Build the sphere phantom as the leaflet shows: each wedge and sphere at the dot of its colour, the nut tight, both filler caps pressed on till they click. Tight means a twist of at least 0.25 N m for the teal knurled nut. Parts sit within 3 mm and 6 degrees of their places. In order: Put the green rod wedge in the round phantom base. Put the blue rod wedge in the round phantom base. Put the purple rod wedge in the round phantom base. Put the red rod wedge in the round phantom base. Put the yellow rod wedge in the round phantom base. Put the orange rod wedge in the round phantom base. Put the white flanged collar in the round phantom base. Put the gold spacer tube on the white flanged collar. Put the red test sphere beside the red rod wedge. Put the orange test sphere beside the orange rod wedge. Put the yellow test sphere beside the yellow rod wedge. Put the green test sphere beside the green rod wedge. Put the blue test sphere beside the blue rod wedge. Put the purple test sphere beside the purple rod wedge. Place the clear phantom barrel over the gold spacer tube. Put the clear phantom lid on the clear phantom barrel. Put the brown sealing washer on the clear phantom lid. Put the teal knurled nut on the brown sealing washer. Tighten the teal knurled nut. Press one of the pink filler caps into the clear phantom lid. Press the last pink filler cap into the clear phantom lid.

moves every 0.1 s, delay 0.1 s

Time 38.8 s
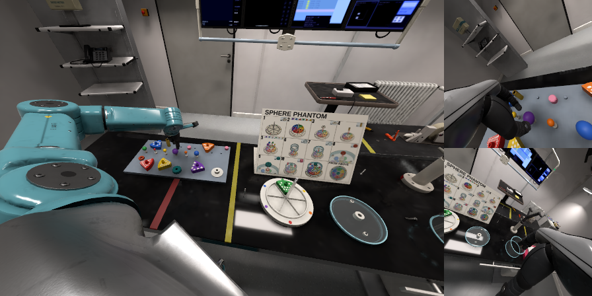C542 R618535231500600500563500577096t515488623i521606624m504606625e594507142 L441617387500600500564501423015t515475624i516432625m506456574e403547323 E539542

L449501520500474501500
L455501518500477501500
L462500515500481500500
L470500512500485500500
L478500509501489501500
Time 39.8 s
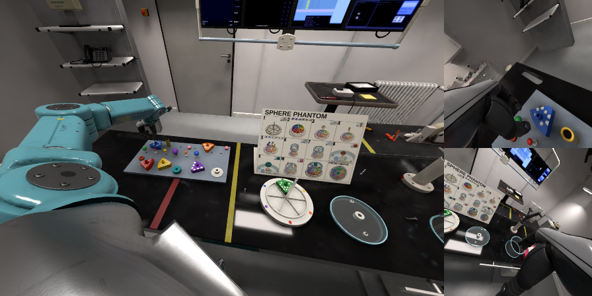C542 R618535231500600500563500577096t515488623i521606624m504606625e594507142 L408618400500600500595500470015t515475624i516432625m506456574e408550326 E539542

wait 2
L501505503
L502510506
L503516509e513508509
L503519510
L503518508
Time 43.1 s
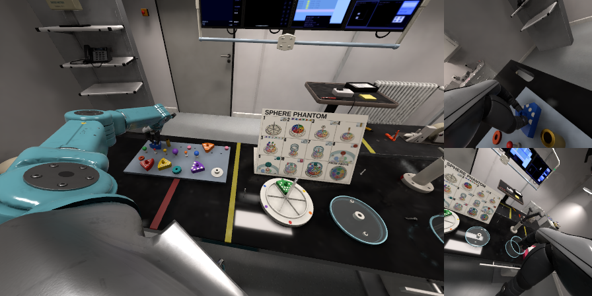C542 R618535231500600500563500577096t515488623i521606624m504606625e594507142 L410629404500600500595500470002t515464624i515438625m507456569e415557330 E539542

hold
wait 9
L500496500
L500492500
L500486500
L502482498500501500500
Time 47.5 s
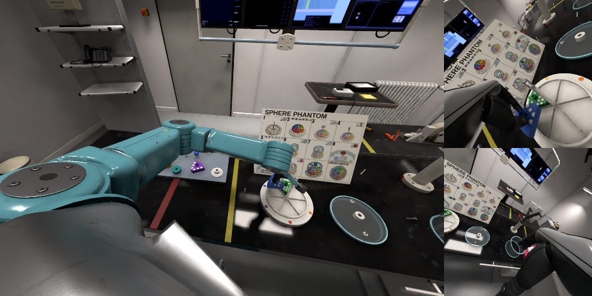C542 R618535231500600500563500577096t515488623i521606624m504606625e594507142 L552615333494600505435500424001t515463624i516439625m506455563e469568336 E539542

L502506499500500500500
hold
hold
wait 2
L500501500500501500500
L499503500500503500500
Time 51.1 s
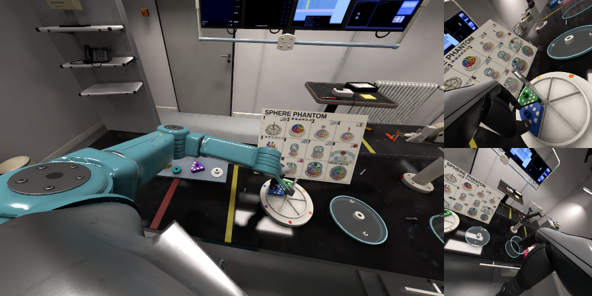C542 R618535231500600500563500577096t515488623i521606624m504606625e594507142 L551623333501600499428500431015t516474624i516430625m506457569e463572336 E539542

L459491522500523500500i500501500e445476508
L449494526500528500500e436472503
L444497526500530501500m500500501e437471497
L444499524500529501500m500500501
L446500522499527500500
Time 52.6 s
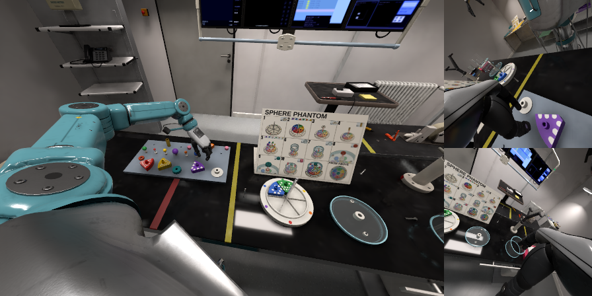C542 R618535231500600500563500577096t515488623i521606624m504606625e595507142 L478618367501600501416500555016t515475624i515431625m506457574e415552331 E539542

L490500504500506501500
hold
L499500500
hold
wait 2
L498505498
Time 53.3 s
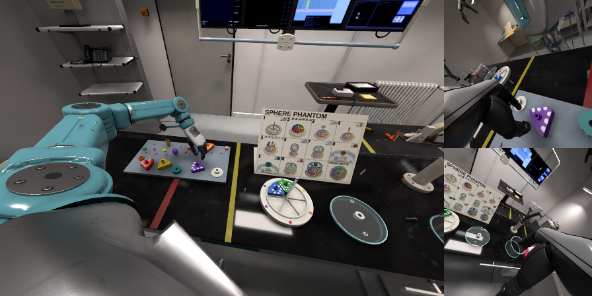C542 R618535231500600500563500577096t515488623i521606624m504606625e594507142 L474618368500600501421500561016t515475624i515431625m506457574e416553331 E539542

L495510495499500500500
L493515493
L494518492
L496518494
L497515497
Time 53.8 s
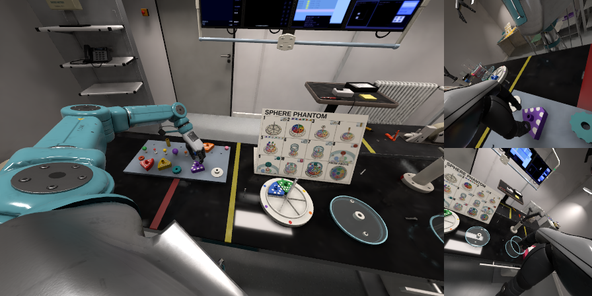C542 R618535231500600500563500577096t515488623i521606624m504606625e594507142 L472624365500600500421500561016t515475624i515431625m506457574e415554330 E539542

L499510499
L500506500
L500503500
L500501500
L500501500500500501500
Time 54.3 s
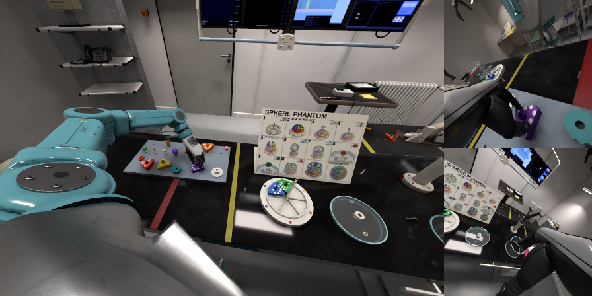C542 R618535231500600500563500577096t515488623i521606624m504606625e594507142 L471629365500600500421500561016t515475624i515431625m506457574e415555330 E539542

hold
Li499501500
Lt500495500i500505500
hold
Lt500495500i500505500
Lt500496500i500505500
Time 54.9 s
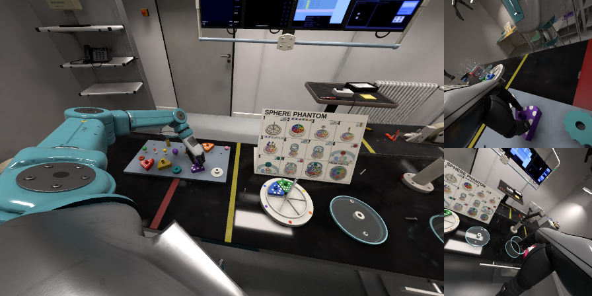C542 R618535231500600500563500577096t515488623i521606624m504606625e594507143 L471629365500600500421500561011t515471624i515434625m506457574e415555330 E539542

Lt500496500i500505500
Lt500496500i501506500
Lt500498500i501506500
Lt500501500i501507500
Li501507500
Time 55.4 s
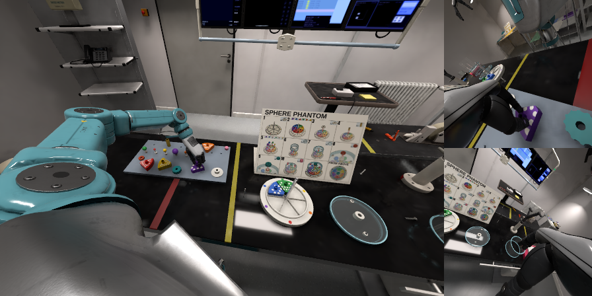C542 R618535231500600500563500577096t515488623i521606624m504606625e594507143 L471629365500600500421500561004t515467625i516440626m506457574e415555330 E539542

hold
Lt500493498i500505498
Lt501488497i501507497m500500497
hold
Lt500489497i501508497m500500497
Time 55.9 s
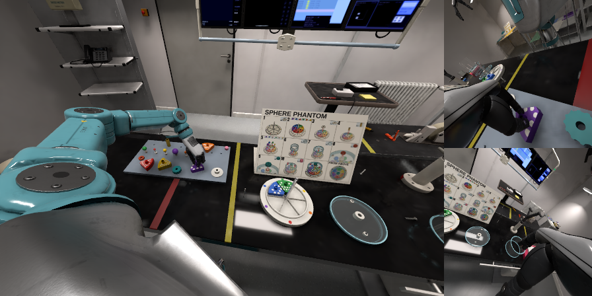C542 R618535231500600500563500577096t515488623i521606624m504606625e594507142 L471629365500600500421500561003t515468625i516444626m506457573e415555330 E539542

Lm500500497
Lm500500497
Lm500500497
L500500500
L500497500m500500497
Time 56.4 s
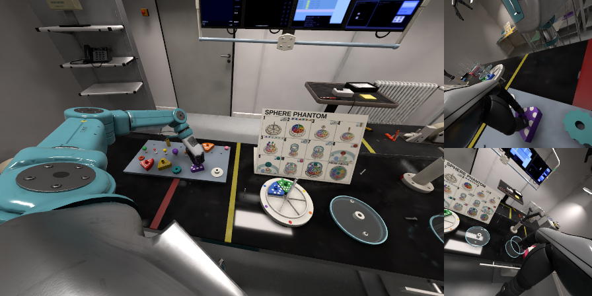C542 R618535231500600500563500577096t515488623i521606624m504606625e594507142 L471629365500600500421500561002t515467624i516444626m507456568e415555330 E539542

L500492500t501492498i501507498m500500497
L501485500500499500500t501495499i501504499
L503482499500496500500m500499500
L512485493500488499500m500500501
L522490488500480499500t501494498i501506498
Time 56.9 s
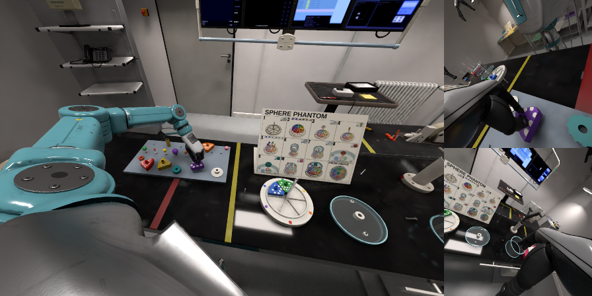C542 R618535231500600500563500577096t515488623i521606624m504606625e594507142 L472624364499600500419500559002t515467624i516443626m507456565e414553330 E539542

L529493484500473500500t501493498m500500501
L532495482501469500500t501492498i500507497
L533497481501468499500i501508497m500499499
L532497481501469499500t501491498i501509497m500499498
L530497482501471499500m500500497
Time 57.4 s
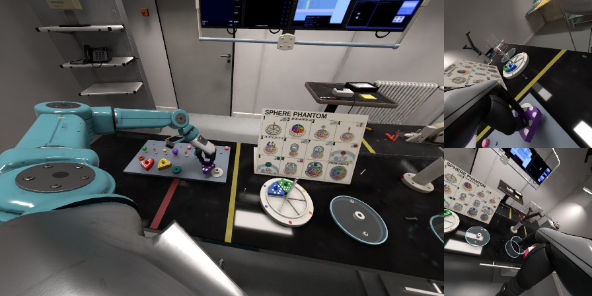C542 R618535231500600500563500577096t515488623i521606624m504606625e594507142 L486620356499600501401499515002t515466624i516443626m507456566e407549326 E539542

L529496483501473499500m500500498e503499503
L528497484500473499500m500500498e509501507
L529497485500473499500e513508509
L529497484500472500500
L532497483501469500500
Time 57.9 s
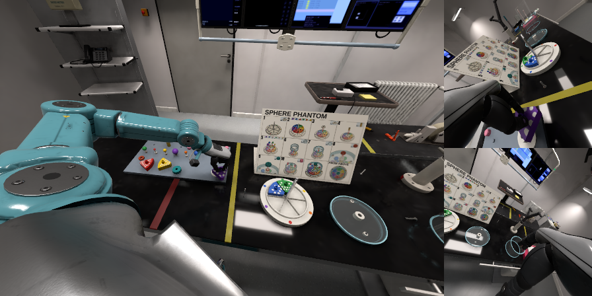C542 R618535231500600500563500577096t515488623i521606624m504606625e594507142 L501619348499600501406499467002t515466625i516443626m507455563e410550328 E539542

L534496483502467500500
L536496482501466500500
L536496482501466500500
L536496481501466500500
L535496481501466501500e576526504
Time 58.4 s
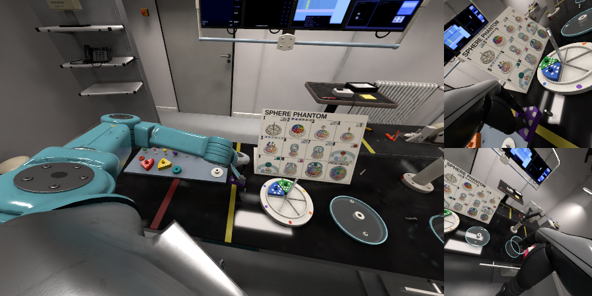C542 R618535231500600500563500577096t515488623i521606624m504606625e594507142 L519617338498600501439500420002t515466625i516443626m507455563e433564336 E539542

L535497481501466502500e578522497
L535497480500466502500e578513491
L535497479500467502500e577484494
L534497481500468502500e573459496
L530496484501470501500e564456491
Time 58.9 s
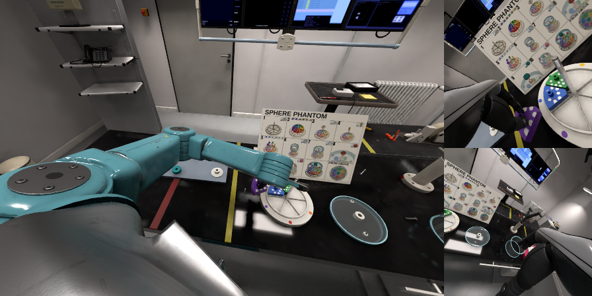C542 R618535231500600500563500577096t515488623i521606624m504606625e594507142 L537615328496600500496500400002t515466625i516443626m507455563e472570335 E539542

L527496486501472501500e553467484
L524501489500478501500e542481481
L520509492499484501500e531491482
L514513496499491501500e520496487
L508511500e512497492
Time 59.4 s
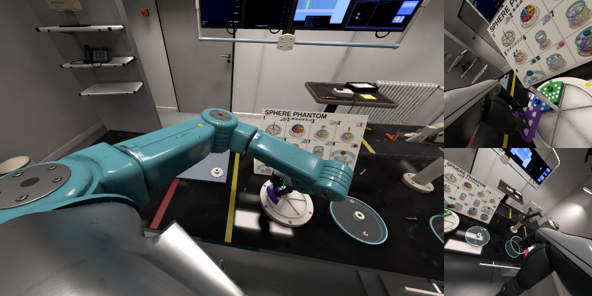C542 R618535231500600500563500577096t515488623i521606624m504606625e594507143 L550616321494600498539501408002t515466625i516443626m507455563e498556327 E539542

L504506501
L501502501500500500500t502493498i501506498
Lt502495499i501504499m500500502
Lt501495499m500501503
Lm500501503
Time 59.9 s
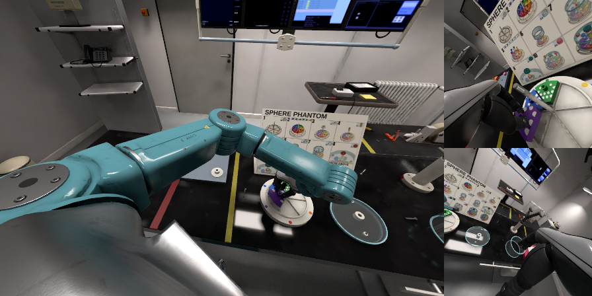C542 R618535231500600500563500577096t515488623i521606624m504606625e595507142 L553619321493600498542501409002t516466625i516443626m507455563e502555325 E539542

L500500500m500501503
hold
hold
hold
L501502499500502502500e503497498
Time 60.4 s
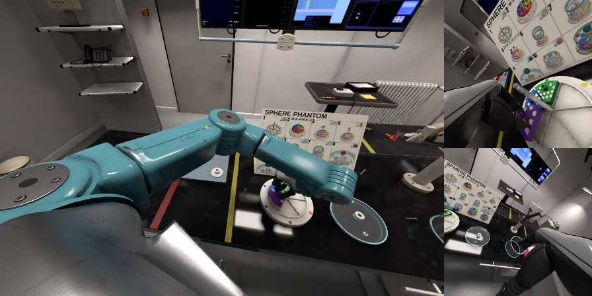C542 R618535231500600500563500577096t515488623i521606624m504606625e594507142 L553619321493600498542501409002t516466625i516442626m507456567e502555325 E539542

L501504498501504503500e506495496
L501504498501504503500e507494496
L501504499501503502500e505495497
L501504500
L500505499
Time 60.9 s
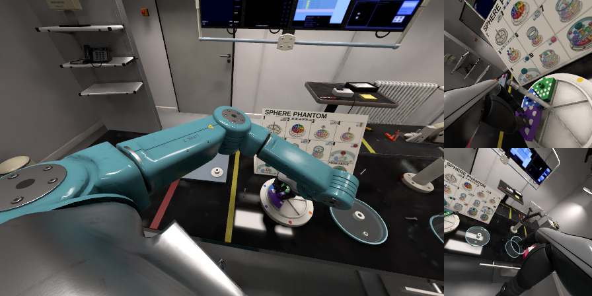C542 R618535231500600500563500577096t515488623i521606624m504606625e594507142 L553621320489599500537504407002t516466625i516442626m507456567e504553323 E539542

L500506499
L500506500t500494498i501507498
L500505501t500493498i501508498
L500505501i501508497m500499499
L501505500t501492498i501509497m500499498
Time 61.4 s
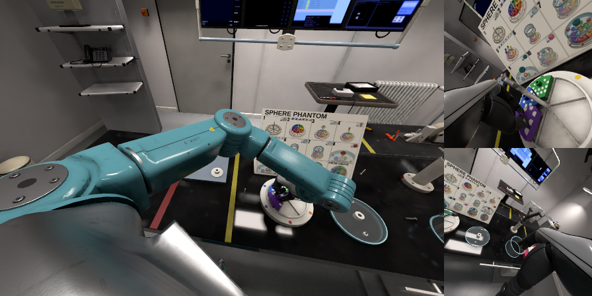C542 R618535231500600500563500577096t515488623i521606624m504606625e594507142 L553624320489599500537504407001t516466625i516443626m507456567e504555323 E539542

L500505500501500498500i501509497m500500497
L499504499502500496500t501491497m500500497
L498504499502500495500
L498503499502500496500m500499498
L498503499501500497500
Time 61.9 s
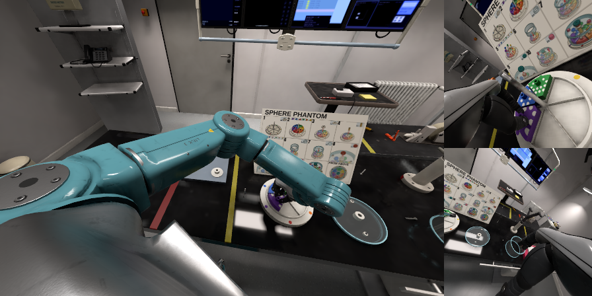C542 R618535231500600500563500577096t515488623i521606624m504606625e595507142 L553627320494600502537504407001t516466624i516443626m507456564e503556323 E539542

hold
L500501500500500499500
L500500500500500501500
hold
hold
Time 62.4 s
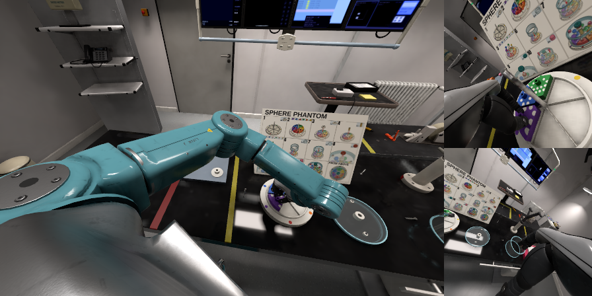C542 R618535231500600500563500577096t515488623i521606624m504606625e595507142 L553627320496600503537504407001t516465624i516443626m507455563e502557324 E539542

hold
L500500500
hold
Lt500496499i501505498
Lt501500500i500500501
L500499500t500501500i500499500
Lt500502500i500499500
Lt500502500i500498499
Lt500503500i500497499
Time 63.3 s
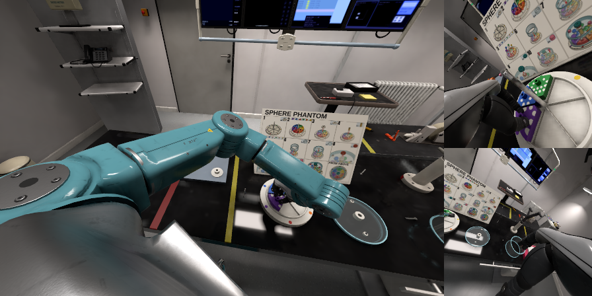C542 R618535231500600500563500577096t515488623i521606624m504606625e594507142 L553627320495600503537504407004t516467624i516441627m507455563e503556324 E539542

L500498500t500508500i499490499m500501504
L500494500t499507500
L497490501m500501508
L492486503i500498500m499500505
L482484506499501500500m499499504
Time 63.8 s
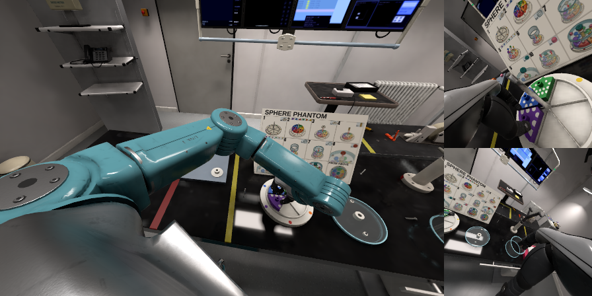C542 R618535231500600500563500577096t515488623i521606624m504606625e594507142 L552624320496600503537504407016t516475624i515431625m507456569e502555324 E539542

L469484510m500500502e475481521
L457485514500501500500m500500502e470467523
L449486517500502500500m500500502e461465524
L445488519m500500502e451474524
L443492519499501500500
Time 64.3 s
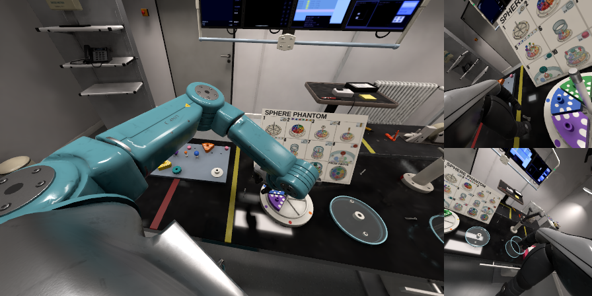C542 R618535231500600500563500577096t515488623i521606624m504606625e594507142 L532616327497600503534504406017t515475624i515431626m506456573e488544335 E539542

L442496519499501500500
L442500519499502500500m500500501
L443503519
L443505519500502501500
L443505520500502501500
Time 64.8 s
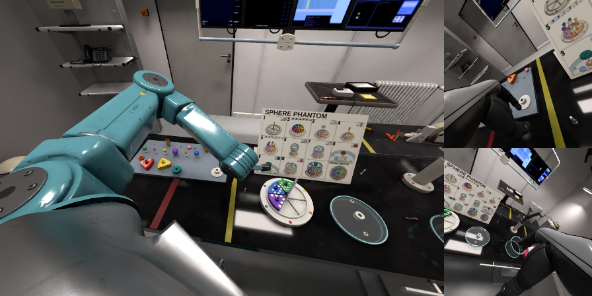C542 R618535231500600500563500577096t515488623i521606624m504606625e594507142 L502614337498600502532502405017t515475624i515431626m506456574e456539343 E539542

L443505520500502500500
L443505519
L443504518499501500500
L443503518499502499500
L442502518
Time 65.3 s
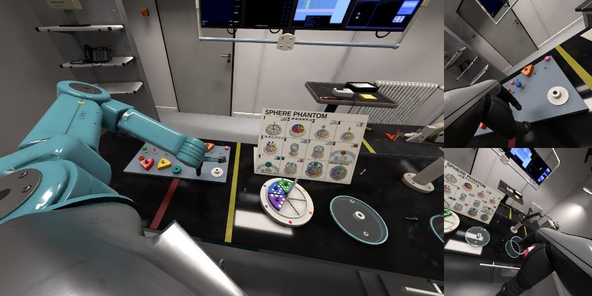C542 R618535231500600500563500577096t515488623i521606624m504606625e595507142 L475617346498600501529501404017t515475624i515431626m506456574e417542333 E539542

L441501519501501500500e442509443
L442500519500502500500e454502444
L442500519e463499445
L442500518500502500500e472501448
L443500518
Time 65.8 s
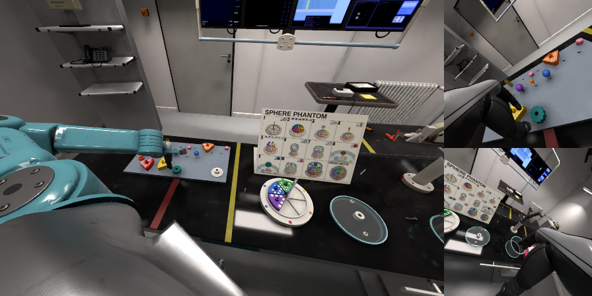C542 R618535231500600500563500577096t515488623i521606624m504606625e594507142 L442617357499600500526500403017t515475624i515431626m506456574e389545304 E539542

L443501517500501500500
L447501516500502500500
L453501515
L461501513e496499486
L469501510500501500500e498498492
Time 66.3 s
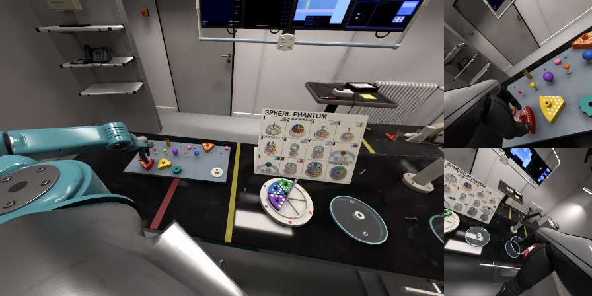C542 R618535231500600500563500577096t515488623i521606624m504606625e595507142 L415618366499600499523500403017t515475624i515431626m506456574e381543287 E539542

L477501507e499497496
L485501504e499497497
L492500503
hold
hold
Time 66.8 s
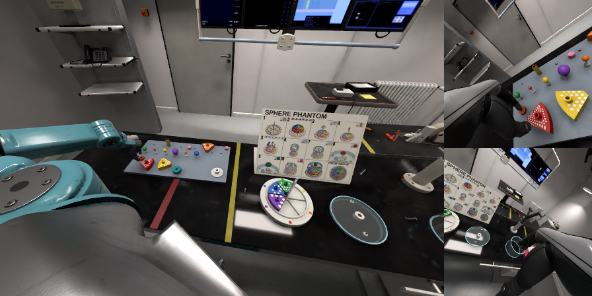C542 R618535231500600500563500577096t515488623i521606624m504606625e595507142 L406618369499600499522500402017t515475624i515431626m506456574e381542284 E539542

hold
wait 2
L503505500500500499500
L507510501
L509515502
L510518502501500500500
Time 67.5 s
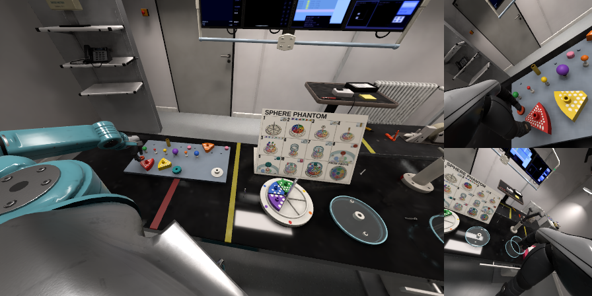C542 R618535231500600500563500577096t515488623i521606624m504606625e595507142 L407620369500600499522499402017t515475624i515431626m506456574e381543286 E539542

L507517501
L503514500
L501510500
L501507500
hold
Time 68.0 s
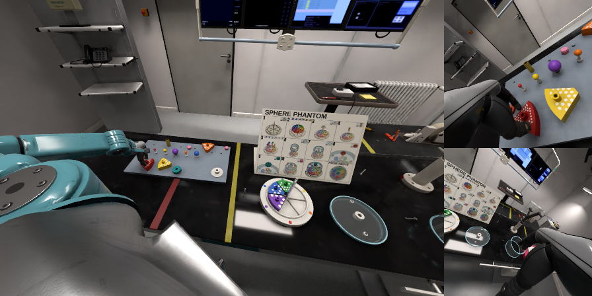C542 R618535231500600500563500577096t515488623i521606624m504606625e595507142 L410628369500600500522500402017t515475624i515431626m506456574e382545290 E539542

hold
hold
Lt500495500i500505500
hold
Lt500495500i500506500
Lt500496500i500506500
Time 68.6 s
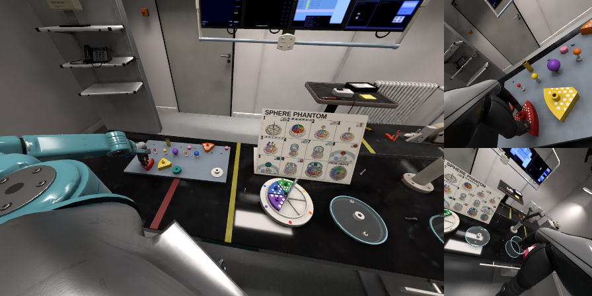C542 R618535231500600500563500577096t515488623i521606624m504606625e595507142 L410629369500600500522500402012t515472624i515434626m506456574e383545290 E539542

Lt499496500i500506500
Lt500496500i501506500
Lt500496500i501506500
Lt500495500i500503500
L500501500t500497499i500505498
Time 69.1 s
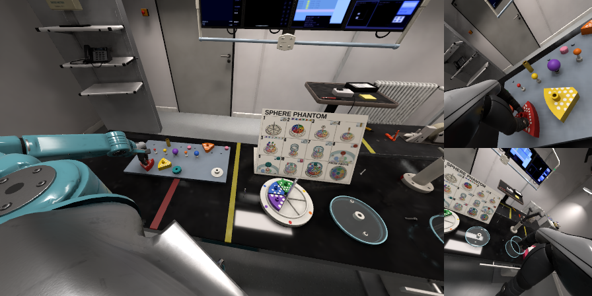C542 R618535231500600500563500577096t515488623i521606624m504606625e595507142 L410629369500600500522500402003t515467625i516441626m506456574e383545290 E539542

Lt500493498i501508497m500500497
Lt501493497i502509496
Lt501491497i502509497m500500497
Lm500500497
Lm500500497
Lm500500497
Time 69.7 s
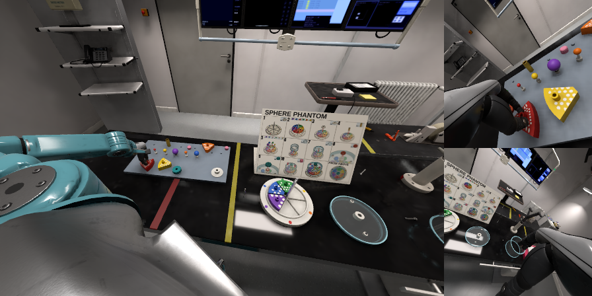C542 R618535231500600500563500577096t515488623i521606624m504606625e595507142 L410629369500600500522500402002t515466624i517443625m506456571e383545290 E539542

L500499500
L500496500m500500497
L500492500
L501487500
L504483499500501500500m500500497
